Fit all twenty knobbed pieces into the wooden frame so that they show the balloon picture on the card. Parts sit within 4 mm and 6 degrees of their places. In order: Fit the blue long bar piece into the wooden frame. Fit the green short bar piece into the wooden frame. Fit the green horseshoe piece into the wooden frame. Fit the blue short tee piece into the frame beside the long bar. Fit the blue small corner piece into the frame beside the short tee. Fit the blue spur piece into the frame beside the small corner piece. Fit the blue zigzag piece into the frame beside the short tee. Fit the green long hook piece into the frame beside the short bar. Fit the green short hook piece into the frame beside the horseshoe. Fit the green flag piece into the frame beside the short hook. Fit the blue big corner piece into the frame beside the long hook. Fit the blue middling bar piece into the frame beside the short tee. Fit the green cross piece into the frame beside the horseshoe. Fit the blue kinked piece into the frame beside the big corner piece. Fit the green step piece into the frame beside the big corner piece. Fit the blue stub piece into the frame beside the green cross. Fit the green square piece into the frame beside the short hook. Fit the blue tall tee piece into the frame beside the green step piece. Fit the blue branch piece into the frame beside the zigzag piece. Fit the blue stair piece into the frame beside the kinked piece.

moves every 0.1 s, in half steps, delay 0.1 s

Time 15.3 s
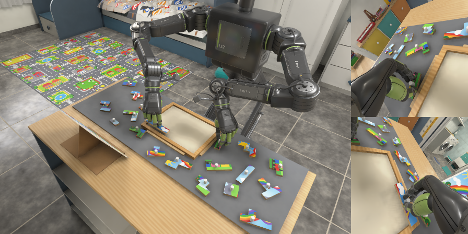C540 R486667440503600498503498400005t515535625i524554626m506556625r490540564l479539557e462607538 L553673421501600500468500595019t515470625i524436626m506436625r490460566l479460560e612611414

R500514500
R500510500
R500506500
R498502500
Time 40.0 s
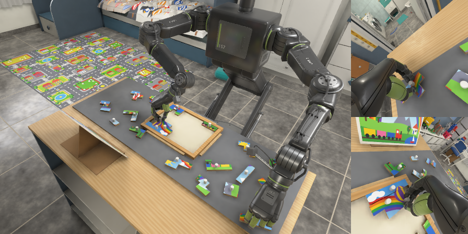C540 R489671453504600499401504514004t515536625i524559626m506553625r490541563l479539557e475599512 L565673338499600501562499579014t515468625i524439625m506438625r490460566l478461559e627604413

Rt500494500i500506500m500506500 Lt500494500i500505500
Rt500493500i500508500m500512500r500500501l500500501 Lt500494500i500505500m500505500
Ri500506500r500500502l500500502 Li500506500m500505500
Ri500504500 Lt500498499i500501499m500501500
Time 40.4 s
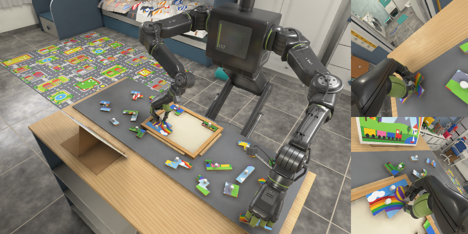C540 R489671453504600499401504514018t515530624i524565625m506561625r490541564l479539558e475599512 L565673338499600501562499579006t515464625i524444626m506442625r490460566l478461559e627604413

Lt500496498i499502499r500500499l501500499
Rr500499501 Lm500500499r500500498
Ll500500498
Lr500500498
hold
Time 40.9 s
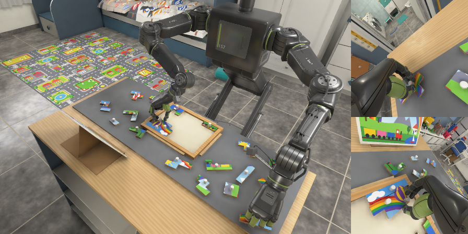C540 R489671453504600499401504514023t515528624i523567625m506566625r490540566l478539559e475599512 L565673338499600501562499579005t515463624i524444626m506442625r490460564l479461558e627604413

R500490502
R498480502
R496468504i500498500
R493464507500504500500 L500494504
R469470513500512502500 L500484504
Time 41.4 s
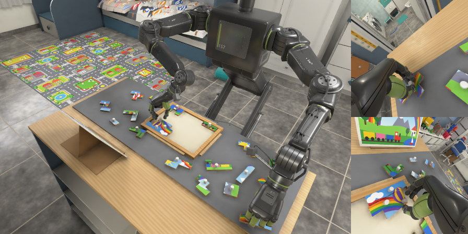C540 R488668453504600499401504514023t515528624i524567625m506566625r490540566l478539559e475597513 L565673338499600501562499579005t515463624i524444626m506442625r490460563l478461557e627604413

R444480524502522502500 L500468502
R419490534502532500500 L498452504
R402496542500538500500 L493446511498504500500
R394498545500540502500 L483456530498514500500
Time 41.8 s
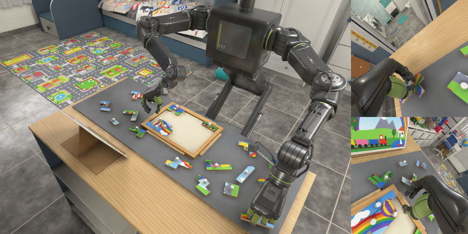C540 R477663457503600499405503530022t515528624i523566625m506566625r490540566l478539559e471594518 L565667339499600501562499579005t515463624i524444626m506442625r490460563l478461557e629602413

R394500543502540502500 L471470551500522500500
R396500543502540502500 L457484573500532500500e514488501
R396498543500542502500 L447492588500538500500e508492499
R394498543500542504500 L443498594500540502500e506500499
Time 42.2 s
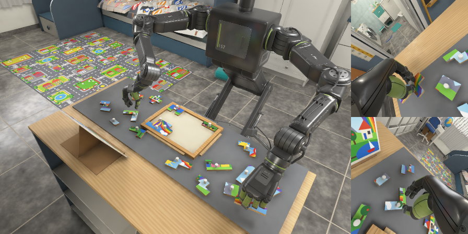C540 R454663467502600500418502558022t515528624i523566625m506566625r490540566l478539559e466595526 L559661349500600500574500567005t515463624i524444626m506442625r490460563l478461557e633598413

R396502545500540504500 L443500594502542502500e498504500
R400504542500538502500 L441496594500542500500
R407506538500536502500 L441496594500542500500
R433510529500528502500 L443500594500542500500
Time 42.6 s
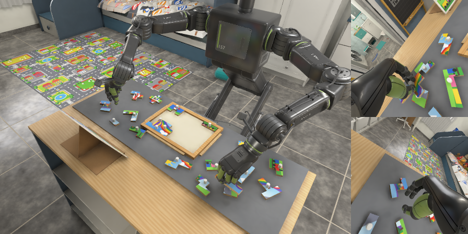C540 R430664476501600499440501580022t515528624i523566625m506566625r490540566l478539559e466598527 L546660369499600500591501541005t515463624i524444626m506442625r490460563l478461557e633598413

R458508518500516502500 L443498594500542500500
R483504508500506502500 L443498594502542500500e466500497
R496500504 L445498594502542500500
L443496594500542500500
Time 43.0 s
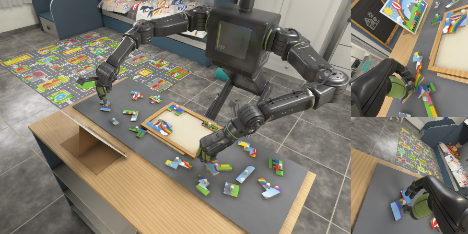C540 R419666481500600500453500588022t515528624i523566625m506566625r490540566l478539559e467601524 L533661390499600500600500509005t515463624i524444626m506442625r490460563l478461557e628599413

L443498594500542502500
L443498592500540502500
L443498592500540500500e434504505
L443498594500542500500
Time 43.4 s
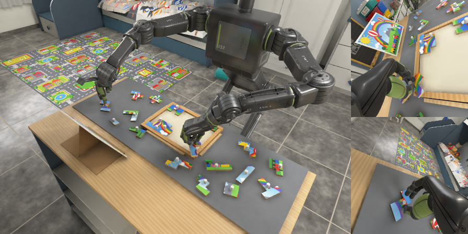C540 R419666481500600500453500588022t515528624i523566625m506566625r490540566l478539559e467601524 L520661410499600500597501477005t515463624i524444626m506442625r490460563l478461557e617601413

L445498592498542500500
L445498592500542500500
L445498592500540500500
L445498592500540500500e415506531
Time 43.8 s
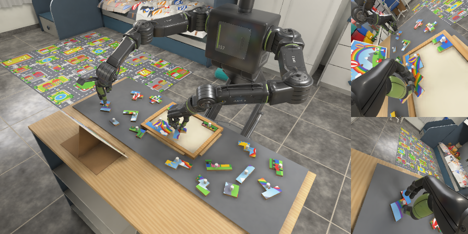C540 R419666481500600500453500588022t515528624i523566625m506566625r490540566l478539559e467601524 L507661430499600500585501447005t515463624i524444626m506442625r490460563l478461557e601603416

L445500592498542500500
L445504590498540502500
L450510584500536502500
L466508560500526500500
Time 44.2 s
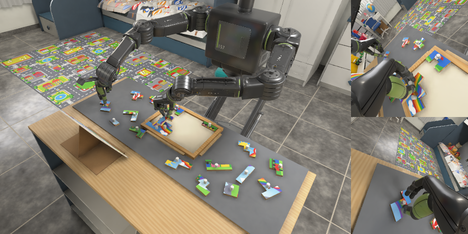C540 R419666481500600500453500588022t515528624i523566625m506566625r490540566l478539559e467601524 L495662451499600500564500423005t515463624i524444626m506442625r490460563l478461557e582606424

L480506538500518500500
L492502517
hold
hold
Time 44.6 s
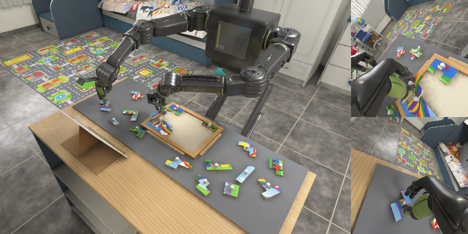C540 R419666481500600500453500588022t515528624i523566625m506566625r490540566l478539559e467601524 L489663460499600500552500415005t515463624i524444626m506442625r490460563l478461557e573608431

hold
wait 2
L504500500
R504496500 L506500497
R506496499
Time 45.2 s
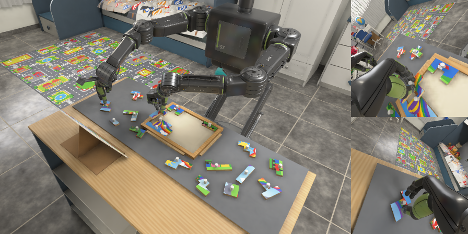C540 R419666481500600500453500588022t515528624i523566625m506566625r490540566l478539559e467601524 L489664460499600500552501415005t515463624i524444626m506442625r490460563l478461557e573609431

hold
hold
hold
R502506504t500502500i500499500 L502504502502500500500
R502514504r500500499l501500499 L502512502504500500500
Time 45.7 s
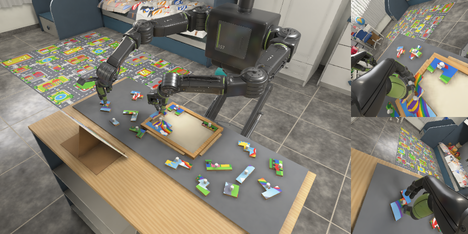C540 R420666480500600500453500588022t515528624i523566625m506566625r490540566l478539559e467601524 L489664460499600500552501415005t515463624i524444626m506442625r490460563l478461557e573609430

R502520504r500501500l501500500 L502518502e493510507
R504522502t500502500i500499500m500499500r500500499l500500499 L502518500e493508507
R504518500m501500500r500500501l500500501 L502516500e494506505
R504512500t500502500i500499500r500500499l500500499 L504514502
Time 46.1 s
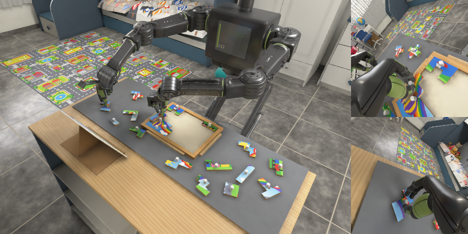C540 R420671481500600500453500588020t515530624i523565625m506566625r490540565l479539559e468603524 L489668460499600502552502415005t515463624i524444626m506442625r490460563l478461557e573611431

Rt500499500m500498500r500500501l500500501 L502508500500500500500
R502498502 L500504498
L500502500
L502502500
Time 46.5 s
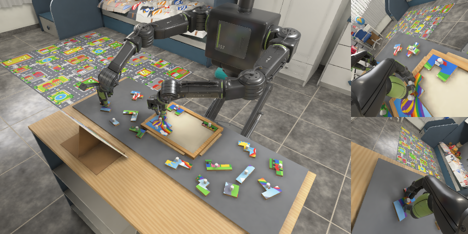C540 R420673481500600500453500588018t515531624i523564625m506564625r490540566l479539559e468604523 L489670460500600502552502415005t515463624i524444626m506442625r490460563l478461557e572612432

hold
L502500500
hold
hold
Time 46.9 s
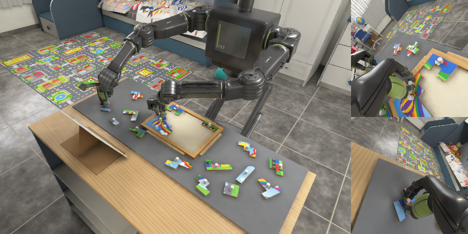C540 R420673481500600500453500588018t515530624i523564625m506563625r490540566l478539559e468604523 L489671460500600502552502415005t515463624i524444626m506442625r490460563l478461557e572612432

Rt500505500i500495500m500496500 Lt501497499
Lt500499500i500501500
Rt500505500i500495500m500496500 Lt500501500i500499500m500499500
Rt500505500i500495500m500496500 Lt500503500i500496500m500496500
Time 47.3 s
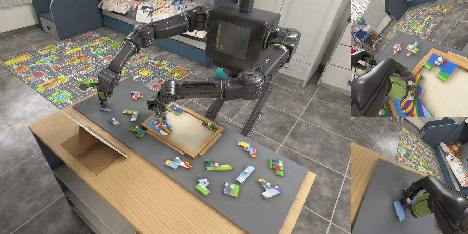C540 R420673481500600500453500588011t515534624i523560625m506560625r490540566l478539559e468604523 L488671460500600502552502415005t515464624i524444626m506442625r490460563l478461557e572612432

Rt500505500i500495500m500496500 Lt500505500i500494500m500494500
Rt500505500i500495500m500496500 Lt500509500i500490500m500492500r500500501l500500501
Rt500502499i500498499m501500500 Lt500509500i500493500m500495500r500500502
Rt501503498m500500499r500500499l500500499 Lt501508500i500496500m500498500l500500502
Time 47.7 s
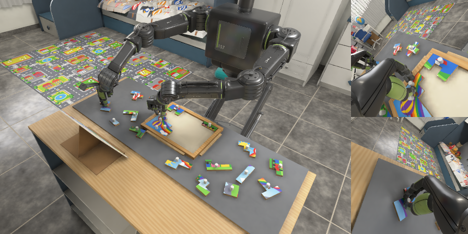C540 R420673481500600500453500588005t515537625i524556626m506557626r490540566l478539559e468604523 L488671460500600502552502415019t515470624i524436626m506435625r490460564l478461558e572612432

Rr500500498 Lt501505500l501500501
Rt501503499l501500498 Lr500500501l501500501
Rt500502500r500500498
Lt500500499
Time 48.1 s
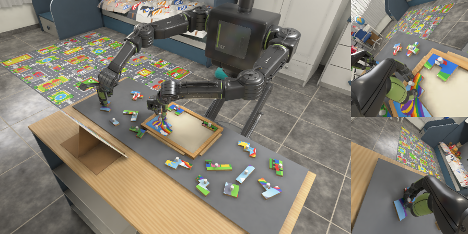C540 R420673481500600500453500588005t515537624i524556625m506558625r490540564l479539558e468604523 L488671460500600502552502415026t515475624i524434626m506435625r490460566l479461559e572612432

L502496500t500499500
L502488500t500497500
L502478500
L504470500500498500500t500497500
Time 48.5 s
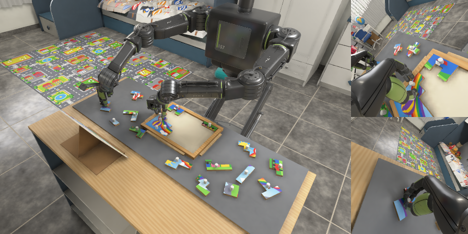C540 R420673481500600500453500588005t515537625i524556625m506558625r490540564l479539557e468604523 L488670460500600502552502415025t515474624i524434626m506435625r490460566l479461559e572612432

R502494502 L509466493500494500500
R502482502 L523470473500476500500
R504468500 L541478450500456500500
R506454497 L559490430500438500500e591472442
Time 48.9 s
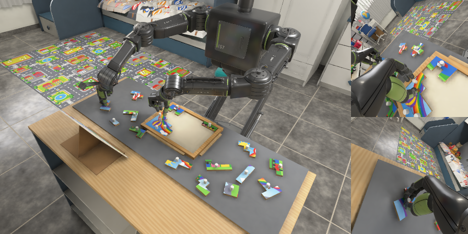C540 R419671481500600500453500588005t515537625i524556625m506558625r490540564l479539557e468604523 L491664455500600501563501422022t516472624i524434626m506435625r490460566l479461559e576608428

R512446497500494502500 L570496414502424500500e605460445
R531456487500474500500 L575496410502420500500e606450455
R552472475500454500500 L575498410502418500500e595452468
R575486462500434500500 L573498412502418498500e586464479
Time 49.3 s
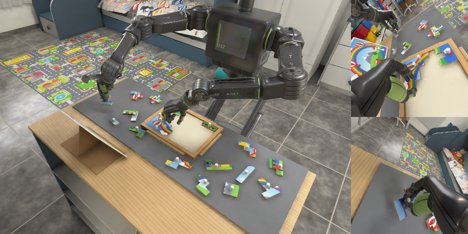C540 R424662478500600500441500581005t515537625i524556625m506558625r490540564l479539557e466597527 L507663436499600501595501469022t516472624i524434626m506435625r490460566l479461559e599599416

R589492451500420500500 L573496410502416498500e575472488
R597500446500414500500 L573498408500416498500
R599500448500412500500 L573498408500416498500
R597494448500414500500 L569494408500418500500
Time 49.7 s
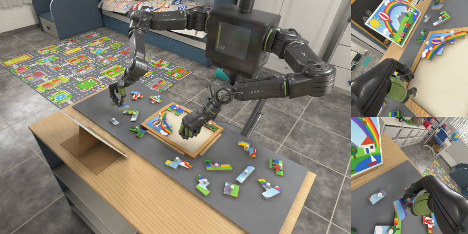C540 R443661467499600500405499532005t515537625i524556625m506558625r490540564l479539557e463593533 L523663416500600502595500532022t516472624i524434626m506435625r490460566l479461559e617594413

R595500448502414500500 L569500408500418498500
R595498448500414500500e502488496 L567504411500420498500e522502502
R595498448500412498500e503484494 L564510417500424498500
R595498448500414498500e505490489 L548510439498444498500
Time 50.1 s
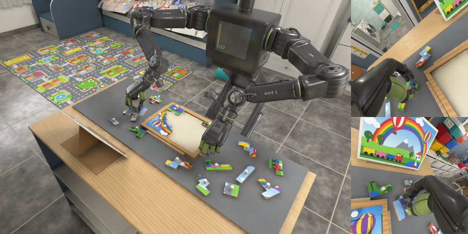C540 R464660455499600500406499466005t515537625i524556625m506558625r490540564l479539557e463590533 L538664396499600502560499580022t516472624i524434626m506435625r490460566l479461559e627595413

R597500448500414498500 L530508463498464498500
R595498448500414500500 L514502482500482498500
R593500448500414500500
R591506450500416498500
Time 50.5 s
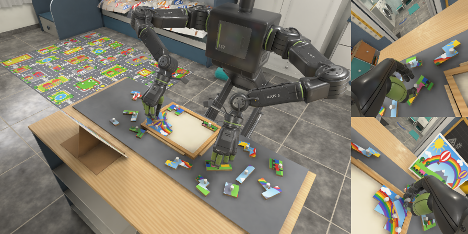C540 R486661443498600500447499415005t515537625i524556625m506558625r490540564l479539557e465589530 L544666388500600502539499592022t516472624i524434626m506435625r490460566l479461559e628596413

R584510453500422498500
R561510466498442498500
R540508478498464498500
R517504490500484498500
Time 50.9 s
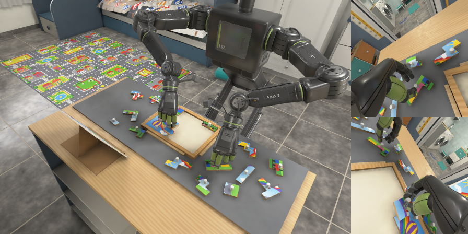C540 R502663434499600500496499400005t515537625i524556625m506558625r490540564l479539557e468590523 L544666388500600502539498592022t516472624i524434626m506435625r490460566l479461559e628596413

hold
hold
hold
R500498502498500500500
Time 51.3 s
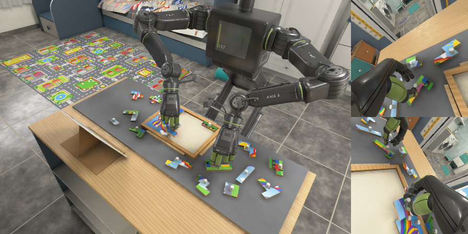C540 R503663433499600500500500400005t515537625i524556625m506558625r490540564l479539557e469590521 L544666389500600502539498592022t516472624i524434626m506435625r490460566l479461559e628596413

L498498502
L496498504
hold
hold
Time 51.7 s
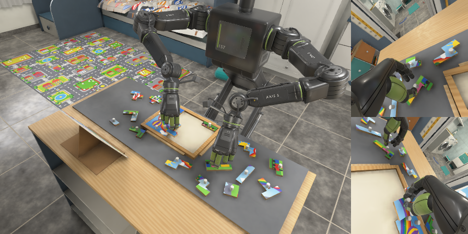C540 R503663433499600499500499400005t515537625i524556625m506558625r490540564l479539557e469590522 L544666389500600502539498592022t516472624i524434626m506435625r490460566l479461559e627596413

hold
R502508502504498500500 L502508502498500500500t500499500i500502499m500501500
R502518502506498499500 L504518504r500500499l500500499
R502520502 L504522504498500502500r499500500l500501500
R500520502 L502522502i500501500r500500499l500500499
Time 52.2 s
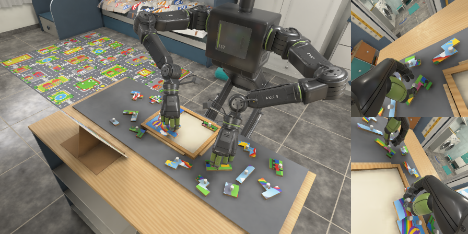C540 R503665433499600501501501400005t515537625i524556625m506558625r490540564l479539557e470591520 L544668389500600501539499592021t516471624i524436625m506435625r490460566l479461559e627597413

R500516502 L500518502r500500499l500500499
R500512502 L498510502r500499498
R498510502 L500504502t499501500i500499500r500500501l500500501
R494506503500498500500 Lt500499500i500499500m500501500r500500501l500500501
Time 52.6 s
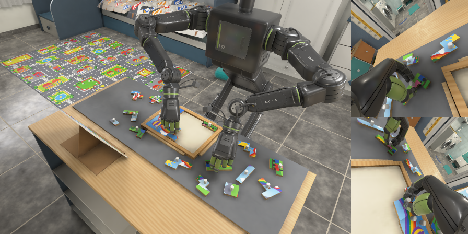C540 R503670433499600502501502400005t515537625i524556625m506558625r490540564l479539557e470593520 L544672389499600500539500592020t516471624i524437625m506435625r490460564l479461558e627599413

R494502503 Lr500500499l501500500
R496502502 Lt500498500l501500499
Li500501500
R500500502 Ll500500499
